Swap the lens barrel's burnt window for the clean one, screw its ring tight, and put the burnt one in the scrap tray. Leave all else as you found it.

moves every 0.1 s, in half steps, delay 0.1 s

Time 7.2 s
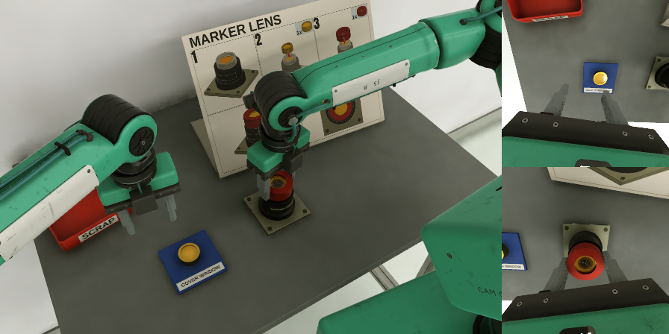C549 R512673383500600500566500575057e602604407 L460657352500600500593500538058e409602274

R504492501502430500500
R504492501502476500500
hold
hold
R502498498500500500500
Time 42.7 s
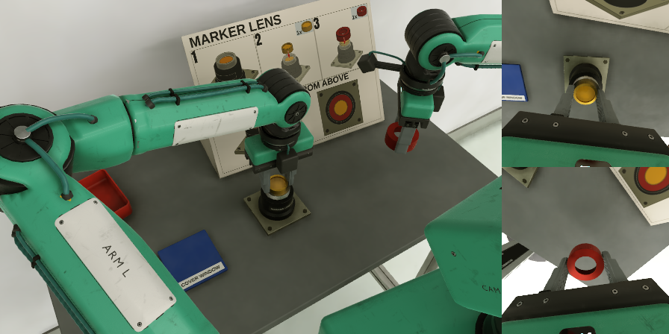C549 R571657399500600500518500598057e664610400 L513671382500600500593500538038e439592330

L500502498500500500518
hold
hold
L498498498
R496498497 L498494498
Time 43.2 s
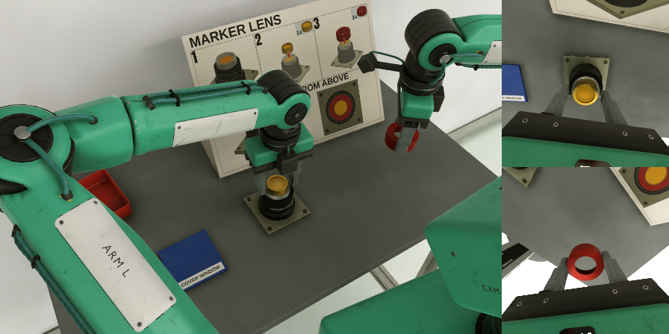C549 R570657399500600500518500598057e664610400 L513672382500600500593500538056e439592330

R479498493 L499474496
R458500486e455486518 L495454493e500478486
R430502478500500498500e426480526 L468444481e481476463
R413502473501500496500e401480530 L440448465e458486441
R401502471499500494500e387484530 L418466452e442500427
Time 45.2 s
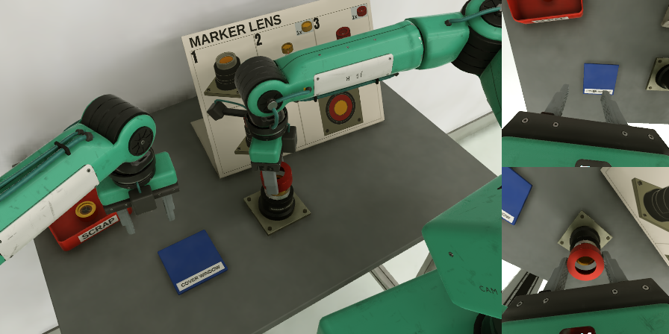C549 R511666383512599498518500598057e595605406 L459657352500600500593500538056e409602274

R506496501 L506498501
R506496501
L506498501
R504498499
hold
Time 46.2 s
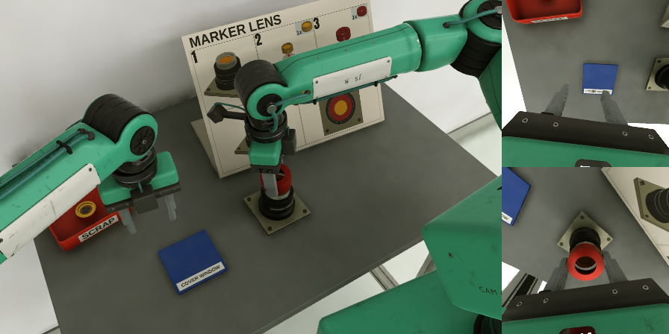C549 R511669383512599498518500598057e595607407 L460657353500600500593500538056e409602275

R506506499
R510502497
R508500497500500502500
R505502497501500506500
R504504499503500510500
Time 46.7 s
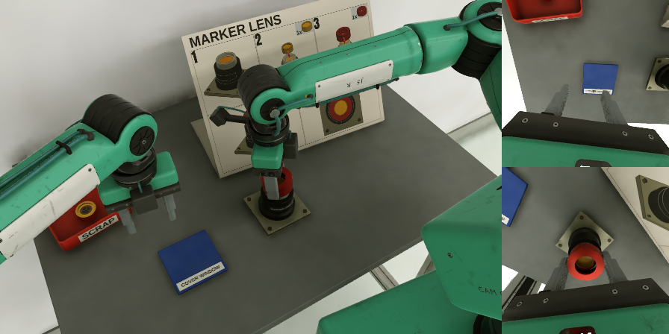C549 R512670383510599498518500598057e596607407 L460657353500600500593500538056e409602274

R504504499504500515500
R504506499502500514500
R502506498501500508500
R502504500
hold
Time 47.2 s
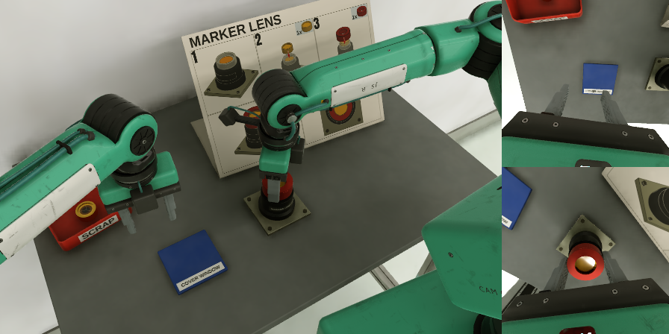C549 R512672383500600500518500598057e601609409 L460657353500600500593500538056e409602274

hold
R502500500502548500500e497486495
R504500501502598500500
R504502501500620500500
R504502501500620500500e499478494
R504502501502618500500
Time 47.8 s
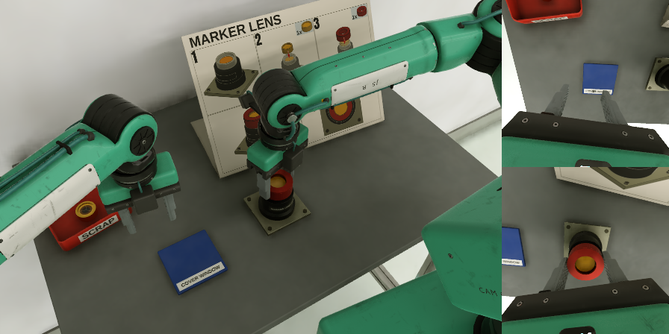C549 R512672383500600500583500556057e602604407 L460657353500600500593500538056e409602275

R504502499500620500500
R504502499500622500500e497474492
R504502499500622500500
R502502498500620500500
R502502498500620500500e494472487
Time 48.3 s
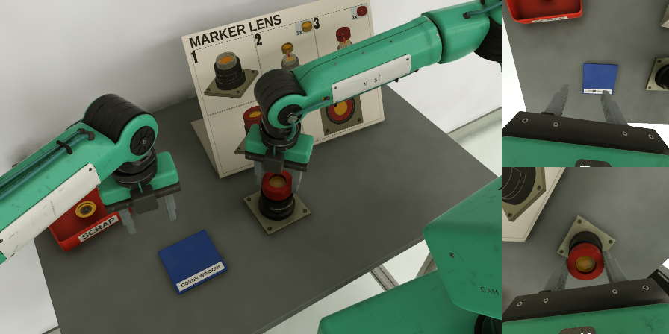C549 R512672383500600500592500460057e601598406 L460657353500600500593500538056e409601275

R502502498500620500500
R503502496500620500500
R503502496500620500500e490466482
R501502496500620500500
R501502496500620500500
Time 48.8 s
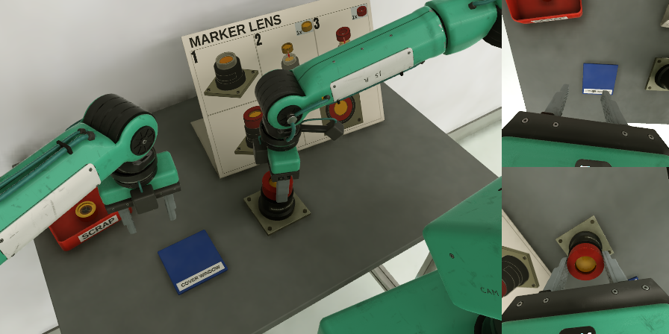C549 R513672383500600500504500400057e600590402 L460657353500600500593500538056e409602275

R500502498500620500500e487464478
R500502498500620500500
R500502498500618500500
R500502498500618500500e480460469
R500502498500620500500
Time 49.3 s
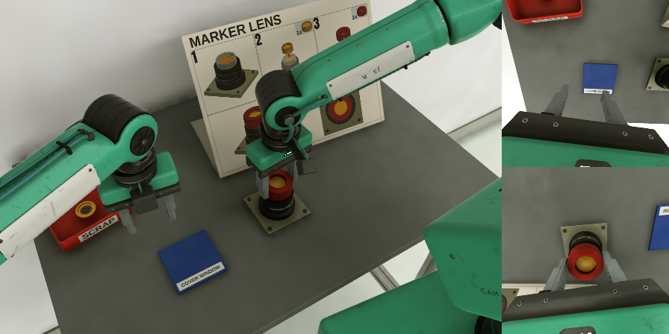C549 R512672382500600500408500461057e596577393 L460657353500600500593500538056e409602275

R500502498500622500500
R500502498500610500500
R500502498502570500500
R500502498502526500500
hold
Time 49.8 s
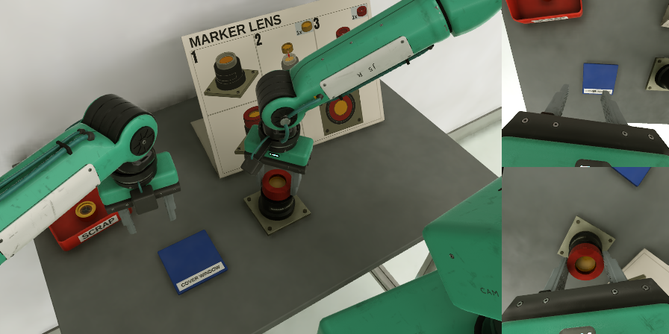C549 R512672382500600500407500536057e593569386 L460657353500600500593500538056e409602275

hold
R502498498500500500500
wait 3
R502500498500498500510
R502502498500488500500
R502502498500448500500
R502502498500404500500
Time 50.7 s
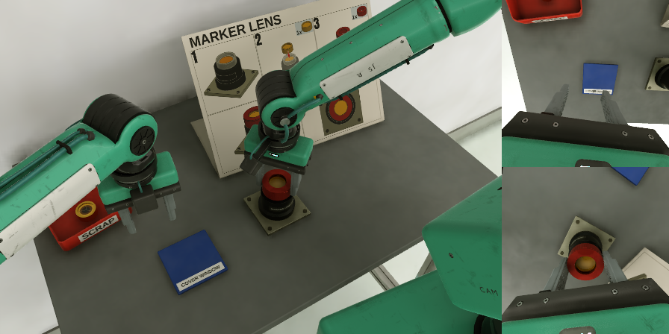C549 R512672382500600500405500530057e594570388 L460657353500600500593500538056e409601275

R502502498500382500500
R502502500500380500500
R502498500500380500500e513546534
R502498498500382500500
R502498498500380500500
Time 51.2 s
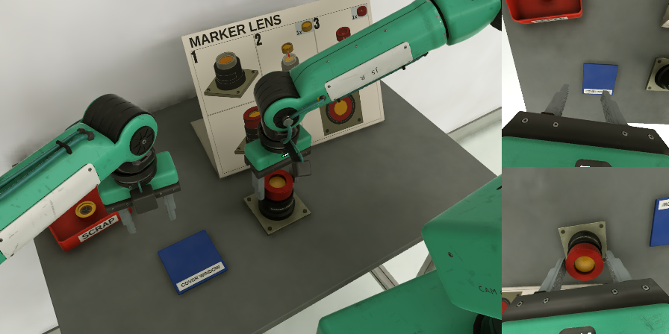C549 R512673382500600500428500430067e598582397 L460657353500600500593500538056e409601274

R502500498500380500500e508542525
R502500500500380500500
R504498501500380500500
R504498499500382500500e506536517
R502498498500382500500
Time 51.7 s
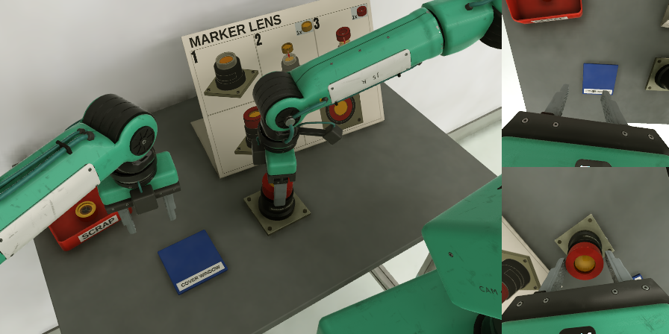C549 R512673382500600500530500405067e600593403 L460657353500600500593500538056e409601274

R502498500500380500500
R502500500500380500500e502536514
R502500500500380500500
R502498498500380500500e501528510
R504500499500380498500
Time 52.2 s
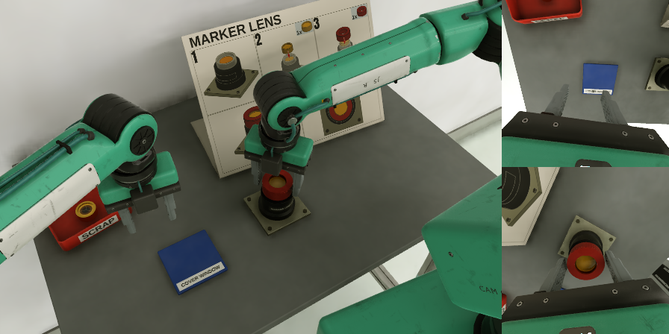C549 R512673383500600500599500485067e601601407 L460657353500600500593500538056e409601274

R504498499500380498500
R502498498500380500500e499524506
R502498500500380500500
R502498498500380500500
R502500500500390500500
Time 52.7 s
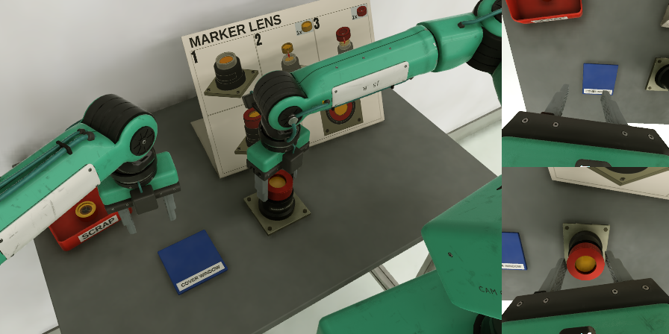C549 R512673382500600500565500576067e602606408 L460657353500600500593500538056e409602274

R502500498500430500500
R504498499500472500460
R502498498500494500460
R502498498500510500460e496492497
R502498500500552500490
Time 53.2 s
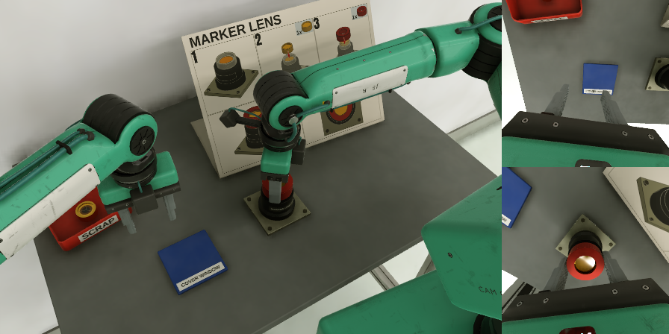C549 R512673382500600500518500598057e602610409 L460657353500600500593500538056e409602274

R502498500500596500490
R502498500500616500490
R502498498500620500500e499476494
R502500498500622500500
R502500498500620500500
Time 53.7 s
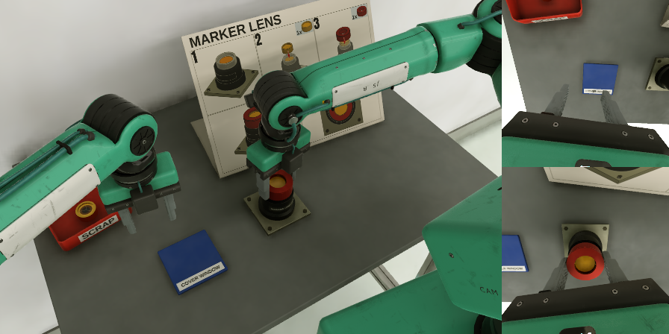C549 R512673382500600500583500556057e602605408 L460657353500600500593500538056e409602274

R502500498500620500500e496470489
R502500498500620500500
R502500498500618500500
R502500498500620500500
R502500498500620500500e494470487
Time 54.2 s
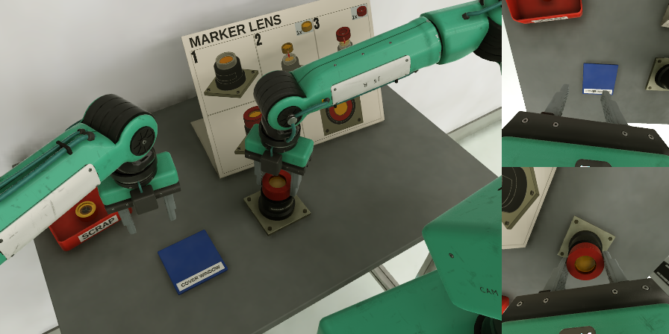C549 R512673383500600500581500441057e601597405 L460657353500600500593500538056e409602274

R502500498500620500500
R502500498500620500500
R502500498500620500500e490466482
R502500498500620500500
R500500498500620500500
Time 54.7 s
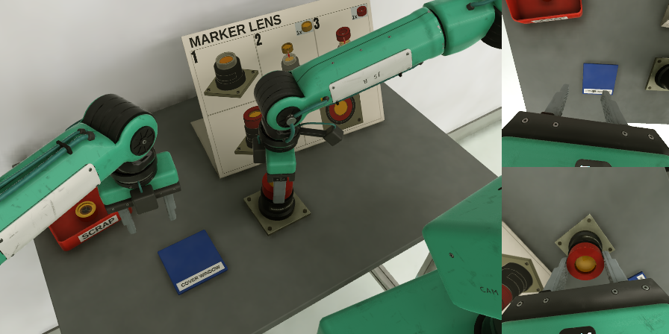C549 R512673383500600500482500402057e599587400 L460657353500600500593500538056e409601275

R500500498500618500500
R500500498500620500500e484460471
R500500498500620500500
R500500498500620500500
R500500498500620500500
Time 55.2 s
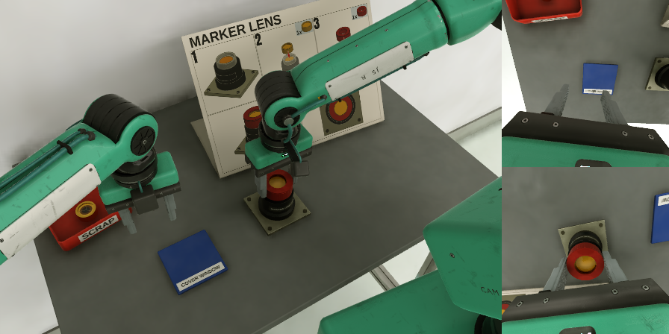C549 R512673383500600500408500462057e597578394 L460657353500600500593500538056e409602275

R500500498500612500500
R500500498500570500500
R500500498502526500500
hold
hold
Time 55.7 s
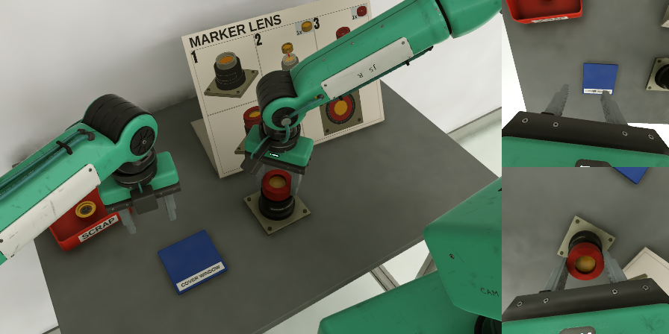C549 R512673383500600500407500536057e594571388 L460657353500600500593500538056e409602275

R502498498500500500500
hold
hold
hold
R502498498500500500500
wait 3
R502498498500500500510
R502498498500498500500
R502500498500486500500
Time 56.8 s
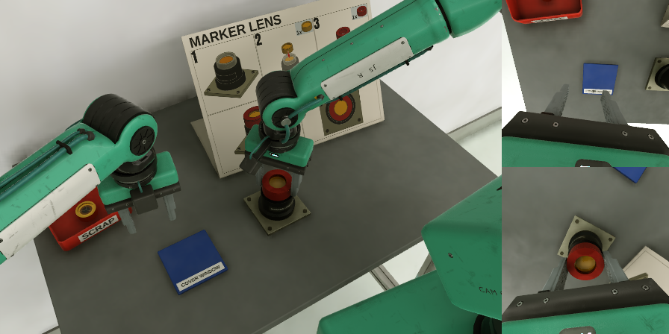C549 R512673383500600500407500537067e593571388 L460657353500600500593500538056e409602274

R502500498500446500500
R502498498500406500500
R502498500500386500500
R502500500500382500500
R502500498500380500500e512542530
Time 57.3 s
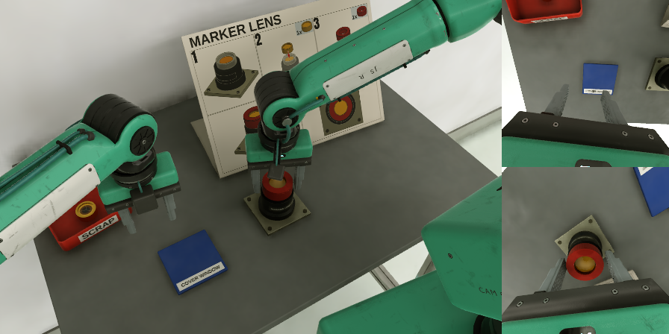C549 R512673383500600500402500479067e596577394 L460657353500600500593500538056e409602275

R502498498500380502500
R504498499500380502500
R504500499500380500500
R502500500500380500500e503536519
R502498498500380500500
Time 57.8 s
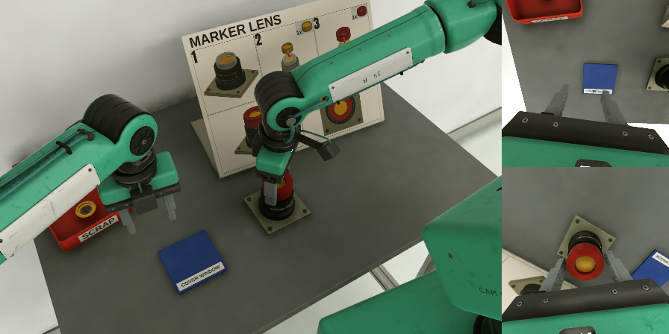C549 R512673383500600500476500403067e600589401 L460657353500600500593500538056e409602274

R502498498502382500500
R504500499500380500500
R502498500500382500500e502532512
R502498500500380500500
R502498498500382500500
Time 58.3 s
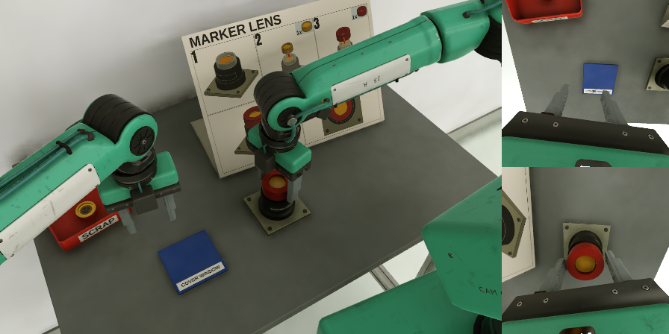C549 R512673383500600500576500436067e601598405 L460657353500600500593500538056e409602274

R502498498500382500500e501528510
R502498498500382500500
R502500498500382500500
R504500501500380498500e497524506
R502498500500380500500
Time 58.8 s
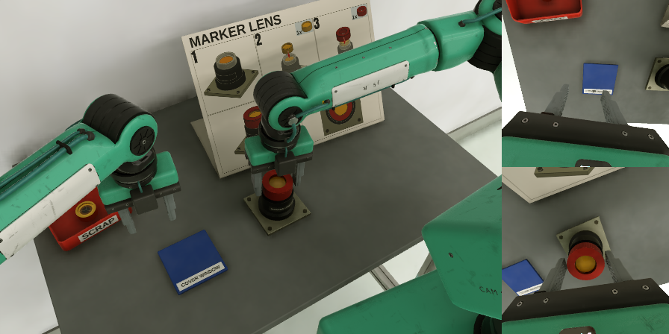C549 R512673382500600500587500549067e602606408 L460657353500600500593500538056e409602274

R502498498502380500500
R502500498502390500500
R502498498500430500500
R502498498500472500460
R504498499500496500460
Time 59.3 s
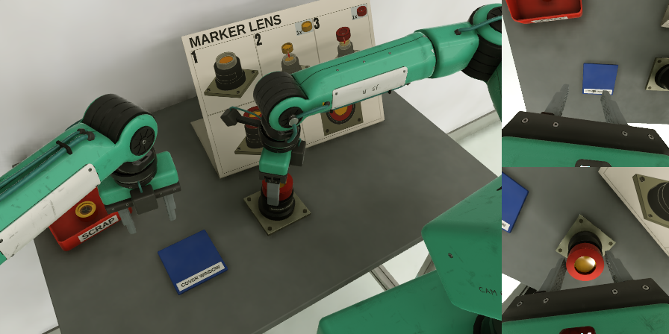C549 R512673383500600500519500598067e602611409 L460657353500600500593500538056e409602274

R504498501500510500460e498492498
R504498501500552500490
R502500498500596500490
R502500498500618500490
R502500498500620500500e497476493
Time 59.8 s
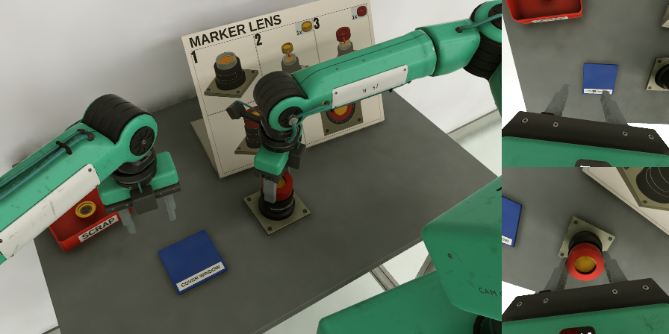C549 R512673383500600500551500586057e602609409 L460657353500600500593500538056e409602274

R502500498500620500500
R502500498500618500500
R502500498500620500500e497476492
R502500498500620502500
R502500498500620502500
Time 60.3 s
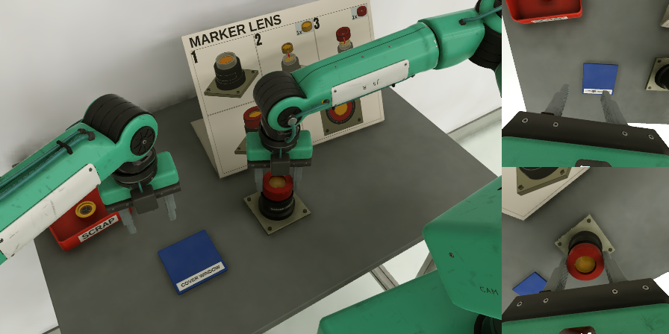C549 R512673383500600500598500481057e601600406 L460657353500600500593500538056e409602274

R502500498500620502500e496472489
R502500498500618502500
R500500498502620500500
R500500498502620500500e492468485
R500500498502622502500
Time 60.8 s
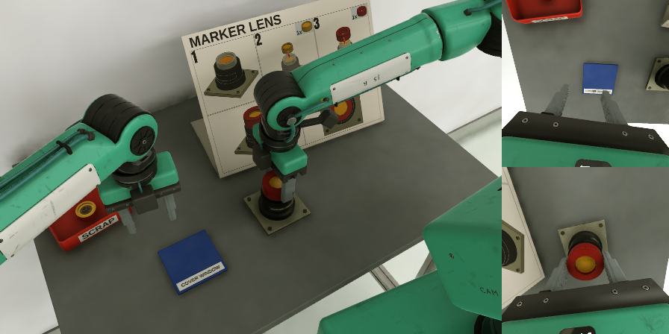C549 R512673383501600500526500404057e600592403 L460657353500600500593500538056e409602275

R500500498502620502500
R500500498502620502500e489462478
R500500498502620500500
R500500498502618500500
R500500498500618500500
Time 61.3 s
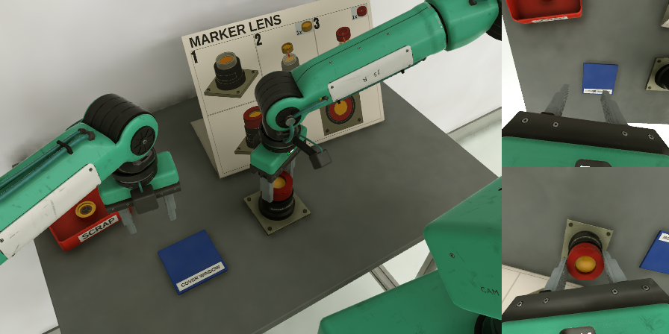C549 R512673383500600500425500434057e598582397 L460657353500600500593500538056e409602274

R500500498500620500500e481456467
R500500498500620500500
R500500498500612500500
R502500498500572500500
hold
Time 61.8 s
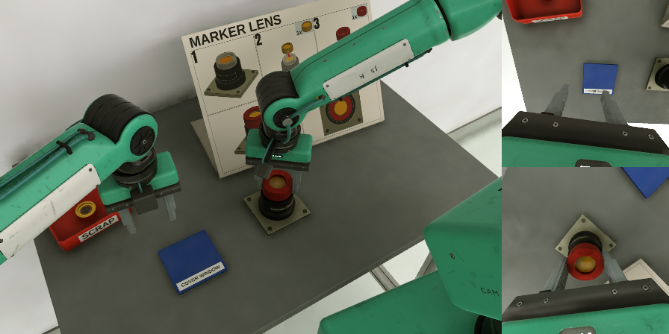C549 R512673383500600500405500532057e594572389 L460657353500600500593500538056e409602275

hold
hold
R502500498502498500511
R502500498502490500500
R502500498500448500500
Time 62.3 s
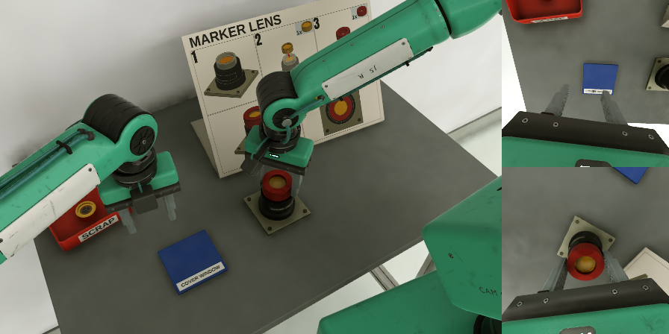C549 R512673383500600500406500534068e594572389 L460657353500600500593500538056e409602275

R502498498500404500500
R504498501500384500500
R504498501500382500500
R502498500502380500500e508542527
R500498498502382500500
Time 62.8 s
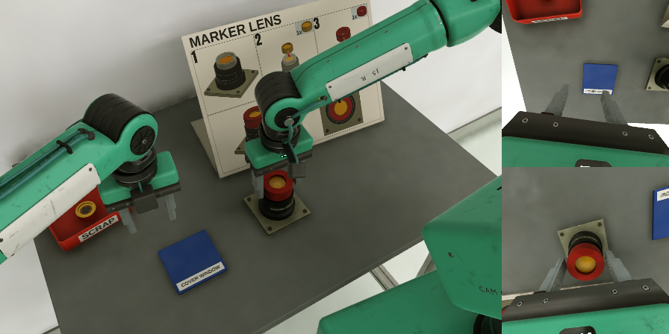C549 R512673383500600500415500447068e598581396 L460657353500600500593500538056e409602275

R502498498500382500500
R504500501500380500500e509542523
R504500501500380500500
R502498498500380500500
R502498498500380500500e504536517
